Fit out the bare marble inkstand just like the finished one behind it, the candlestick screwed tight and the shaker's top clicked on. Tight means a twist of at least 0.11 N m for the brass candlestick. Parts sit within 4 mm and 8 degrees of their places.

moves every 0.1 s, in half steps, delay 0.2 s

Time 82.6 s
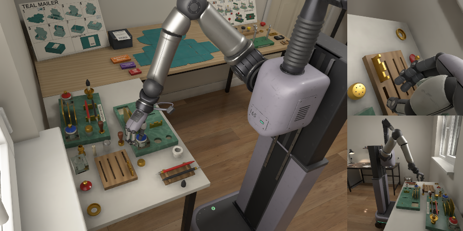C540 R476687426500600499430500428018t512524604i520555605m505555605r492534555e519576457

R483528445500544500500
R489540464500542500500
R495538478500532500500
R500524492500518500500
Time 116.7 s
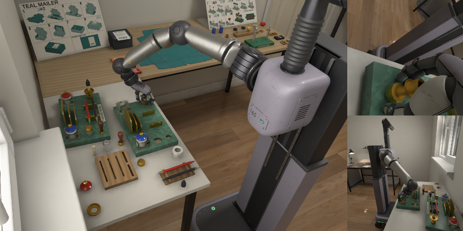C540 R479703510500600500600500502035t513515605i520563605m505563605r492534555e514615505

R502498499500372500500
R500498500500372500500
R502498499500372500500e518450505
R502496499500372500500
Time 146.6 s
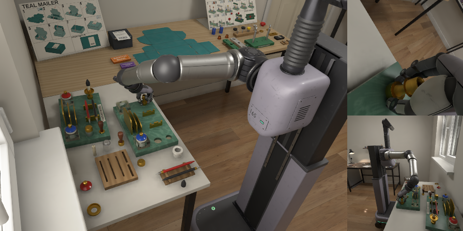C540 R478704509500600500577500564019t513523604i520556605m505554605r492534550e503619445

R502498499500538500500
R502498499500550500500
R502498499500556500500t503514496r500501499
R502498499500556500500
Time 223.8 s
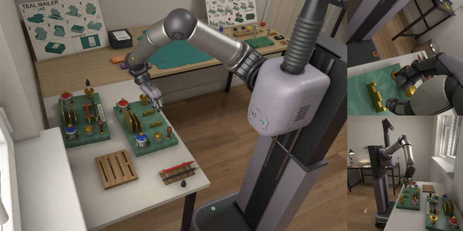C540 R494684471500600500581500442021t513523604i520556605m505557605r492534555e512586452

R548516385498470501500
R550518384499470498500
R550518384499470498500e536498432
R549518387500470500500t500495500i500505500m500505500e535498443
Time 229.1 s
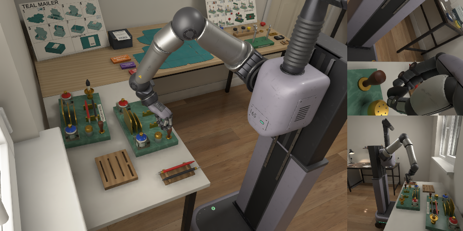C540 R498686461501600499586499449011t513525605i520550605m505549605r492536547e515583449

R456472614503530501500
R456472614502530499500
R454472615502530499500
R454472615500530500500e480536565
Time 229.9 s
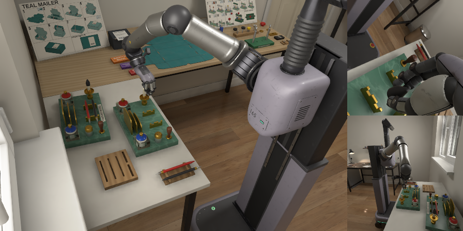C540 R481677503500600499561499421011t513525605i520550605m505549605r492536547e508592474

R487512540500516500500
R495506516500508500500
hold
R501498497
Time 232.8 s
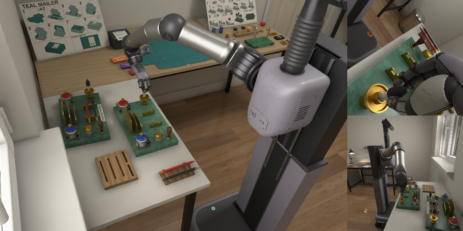C540 R478685509500600500553500415013t512524605i520550606m505549606r492536547e506602483

R502468499t500496500i500504500m500504500
R505440494t500495500i500507500m500508500r500499504
R514434471503502501500t500497500
R527450444503502503500r500499504
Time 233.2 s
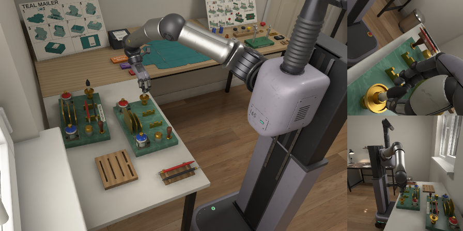C540 R479681509500600500553500415022t512520605i520556606m505555606r492536548e507599482

R540480412505504503500r500499504e519434433
R547504395t500504500i500499500m500499500r500499505
R553520385504504501500t501508499i500496500m500496499r500499503
R554524383505504503500t500504500m500497500r500500502
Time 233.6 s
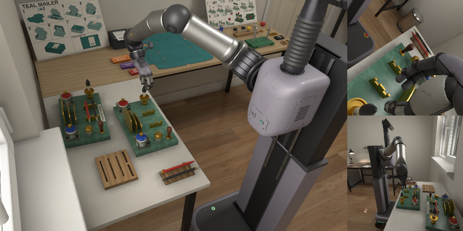C540 R483675498499600502552502415027t512519605i520559606m505559606r492534553e510587470

R555524380t500505499i500497499m500497499
R556524382503504503500t500499500i500499500m501500500e529470430
R556524382503504501500e531474436
R554526383504504501500i500501500m500501500e533478437
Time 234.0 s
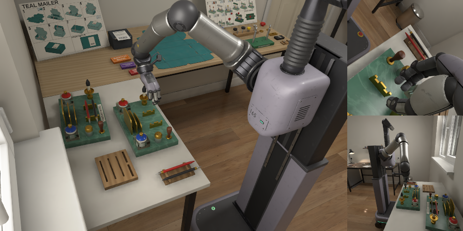C540 R493680474497600505550506413017t513525604i520555605m505555605r492534556e515581456

R554526383504504501500
R554524383505504503500
R554524383503504503500
R556524382503504503500
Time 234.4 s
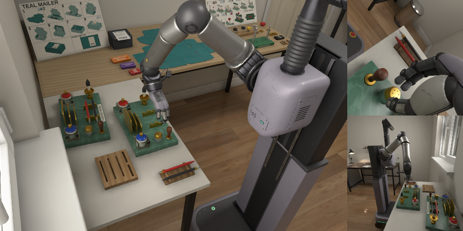C540 R502685453496600508547509412020t513523604i520556605m505556605r492534556e521577444

R556526382503504501500
R554526383503504501500e528494462
R554526383503504503500e522494476
R553526385503504503500e511498488
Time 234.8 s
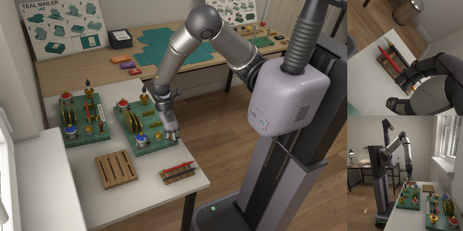C540 R511690435495599510545512412020t513523604i520556605m505556605r492534556e527577434

R544532405503504501500e492510494
R531538430503504501500e481522493
R517530461
hold
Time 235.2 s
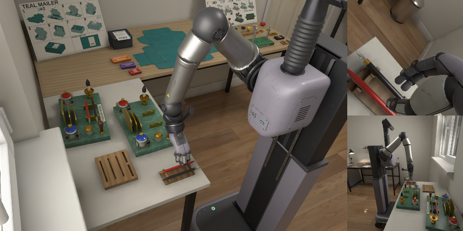C540 R520696415494599513543515411020t513523604i520556605m505556605r492534556e527578431

hold
hold
hold
R493518498500498500500
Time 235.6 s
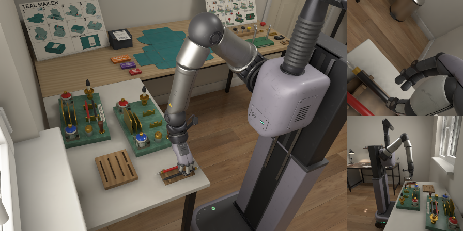C540 R520698413494599514542515411020t513523604i520556605m505556605r492534556e526579431

R489538497500496500500t500504500i500496500m500496500
R489548499500496500500t500505500m500495500
R496542499t500505500i500495500m500495500
R500526500t500505500i500495500m500495500
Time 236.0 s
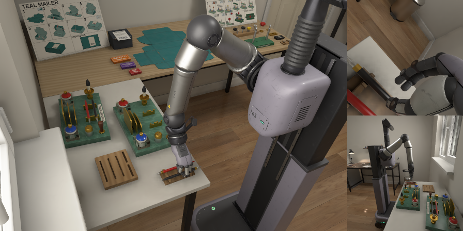C540 R519703412494599513544515411014t513526605i520553605m505553605r492534556e523584430

R502512499t500504500i500495500m500495500
Rt500499500i500495500m500495500
Rt500502500i500499500m500499500
Rt501507498i499499499m500499499r500500499
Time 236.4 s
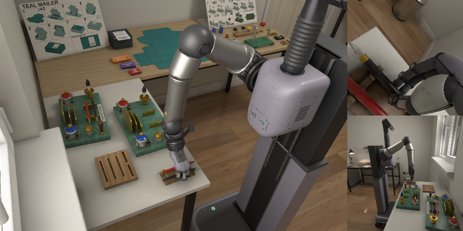C540 R519707413493599513544515411007t513528605i520549606m505548605r492534556e520587429

Rt501513496i499498498m500498498r500500497
Rt501514495i499495498m500496497
R502488499t501512496m500495497
R502468499500502500500r500500498
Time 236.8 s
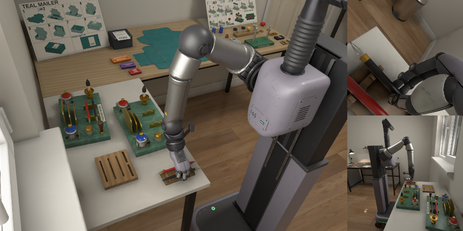C540 R519707413493599513544515411006t513530604i520549605m505548605r492534554e520588429

R500440500498510501500i499494498r500500498
R500416500497526499500r500500498
R497406505496538499500
R491410513496544499500r500500498
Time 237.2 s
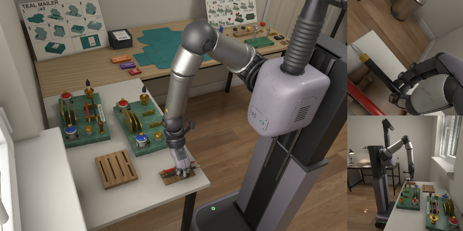C540 R518700413494599513541515410005t513530604i520548605m506548605r492534551e525580432

R478430530496546499500
R462456547496546499500
R450478561496546499500r500501498
R439494573496546499500
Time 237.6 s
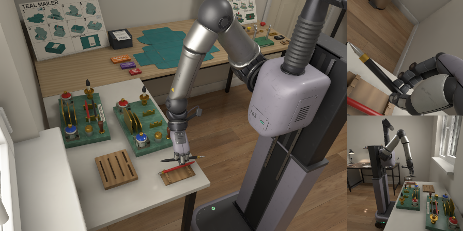C540 R516685416498599511515512402005t513530604i520548605m506548605r492534549e533569440

R435500581496548501500
R434504583498548501500
R439504586498546501500r499501499
R443504587496546501500
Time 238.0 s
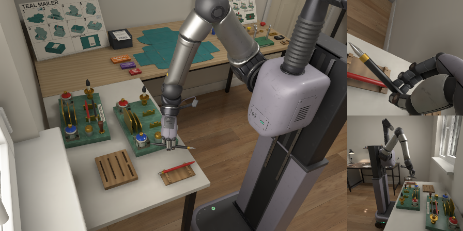C540 R504684431501600508482508402005t513530604i520548605m506548605r492535547e528569449

R452504588496546501500e476508560
R462504593497546503500e483508560
R474504598499546503500e489506558
R486504603499546503500
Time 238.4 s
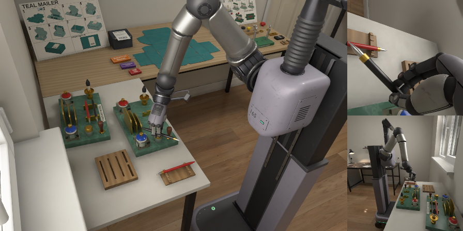C540 R495685447503600505454506411005t513530604i520548605m506548605r491536547e524570459

R494504602497546503500
R497504606497548505500
R498508603497548505500
R499512599499546503500
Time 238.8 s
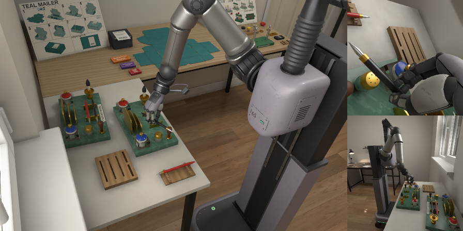C540 R493686464502600502433503425005t513530604i520548605m506548605r491536547e523572470

R498522580499544503500
R498538555499542503500
R501542531499532503500
R502528512501518502500
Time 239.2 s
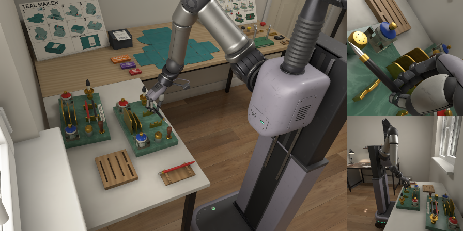C540 R492690481501600500413500450005t513530604i520548605m506548605r491536547e520576478

hold
hold
R501498497
hold
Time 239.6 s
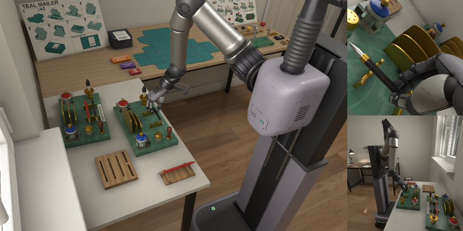C540 R492694483500600500410500457005t513530604i520548605m506548605r491536547e518579479

R502504499500500500500
R504514499499502498500
R504520499
R502518499498502501500
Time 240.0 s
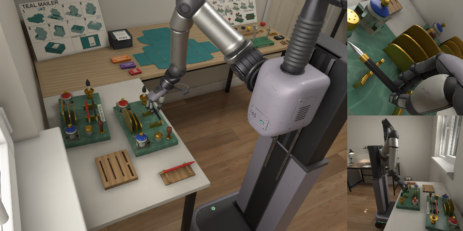C540 R492695483500600500410500457005t513530604i520548605m506548605r491536547e517580480

R502514499
R502512499
R502514499
R499512498
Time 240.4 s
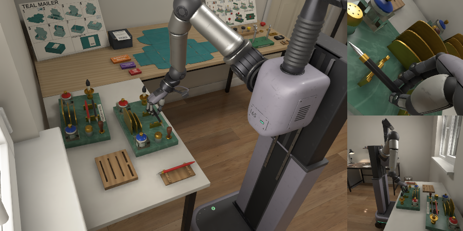C540 R492698483500600499409500458005t513530604i520548605m506548605r491536547e515583481

R499508498
R501504497
hold
hold
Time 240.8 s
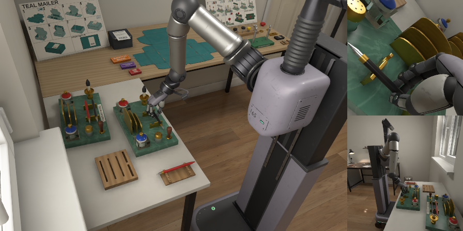C540 R492700483500600499409499458005t513530604i520548605m506548605r491536547e514584482

hold
R501496502
hold
R498496507
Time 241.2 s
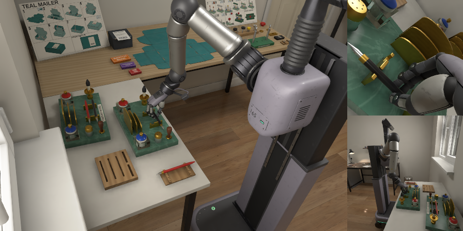C540 R492700483500600499409500458005t513530604i520548605m506549605r491536547e514584482

R497498509
R496500508
R497502505
hold
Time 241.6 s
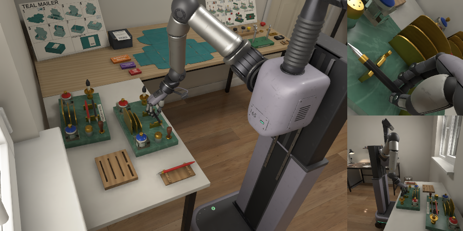C540 R492700485500600499409499458005t513530604i520548605m506549605r491536547e515584482

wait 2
Rt502508498i499496499m499496499
Rt501503499i500499499m500499499
Rt500499500i500501500m500501500
Rt500498500i500502500m500502500
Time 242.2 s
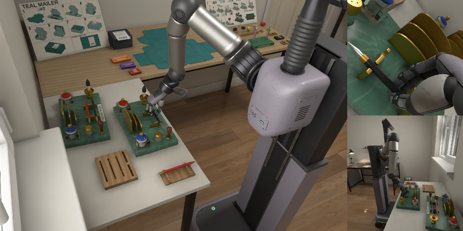C540 R491700485500600499409499458006t513530604i520549605m506549605r491536547e514585483

Rt500497500i500503500m500503500
Rt500497500i500504500m500504500
Rt500497500m500503500r500499502
Rr500498505
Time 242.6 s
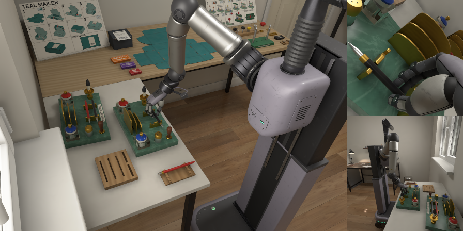C540 R491700485500600499409500458012t513527605i520552605m506552605r491536547e514585483

Rr501498506
Rr501499505
R502492499r500500504
R502466499500494500500
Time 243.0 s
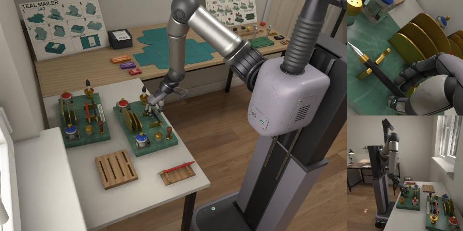C540 R491700485500600499409500458016t513525604i520554605m506554605r492534553e514585483

R503438495500486500500
R507432481500474500500
R514444462502464499500
R522466441502456499500
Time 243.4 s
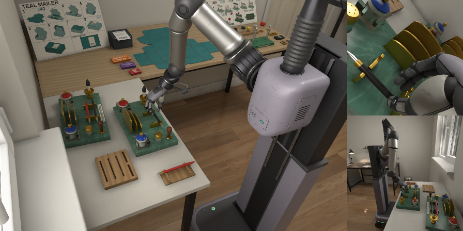C540 R492692484500600499413499451016t513525604i520554605m506554605r491534555e519578480

R525482425500454500500
R529490416500454500500e508486472
R530492413500454500500
R532494413500454500500
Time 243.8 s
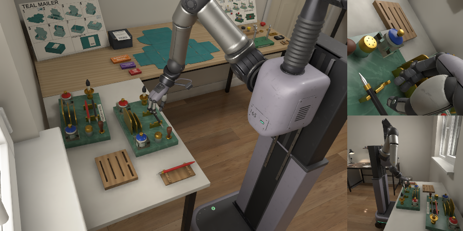C540 R496688470500600500432500427016t513525604i520554605m506554605r491534555e522573474

R532494413500454500500
R532494413500454500500
R532492413500454500500
R532492413499454498500
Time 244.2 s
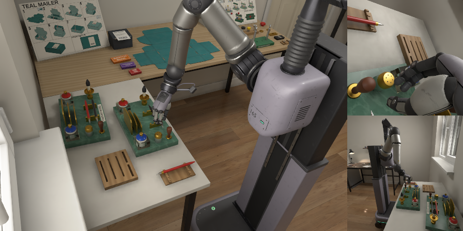C540 R501687457500600500452500412016t513525604i520554605m506554605r491534555e523571467

R532492413499454498500
R532494413498454501500
R532494413498456501500t500498500i500502500m500502500
R530494413498456501500
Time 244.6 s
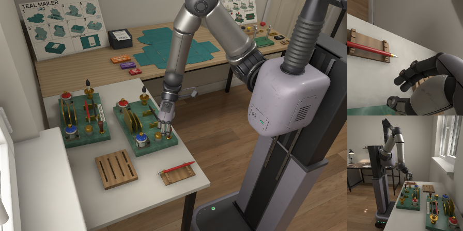C540 R506685441500600500480500402016t513525604i520554605m506554605r491534555e524570458

R530494415500454500500
R528502422500454500500
R525514432500454500500
R518534450500454500500
